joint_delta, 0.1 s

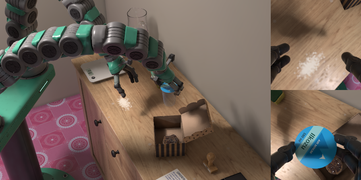R joints -5 18 -2 8 25 27 27, 789 25 210, 14 40 -90, 94 -33 0, 58, tips 0 -39 146, 12 37 147, -12 34 146. L joints -11 5 0 31 -2 5 95, 590 112 115, 42 -7 -91, -15 -99 0, 89, tips 0 54 145, 12 -52 147, -12 -53 146. Camera 1077 -1230 1234, -25 74 -62, 96 28 -6

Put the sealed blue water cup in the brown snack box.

R515497510515495489449485t500507499i500494499m500495499 L500500499500501500501501t500500500i500499500m500500500
